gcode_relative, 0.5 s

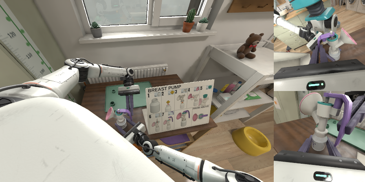R 304 315 31, 13 92 -36, 99 -14 0, 59. L 347 264 127, -64 -59 -49, -59 79 -19, 7. Base. Head 38 46. Camera 133 49 630, 55 43 -72, 62 -79 0

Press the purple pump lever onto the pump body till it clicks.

T1 G91 G1 X0.0 Y0.0 Z0.0 A0.0 B0.0 C0.0 S48.8
T2 G91 G1 X-0.4 Y0.6 Z0.2 A0.3 B-0.4 C0.0 S0.0
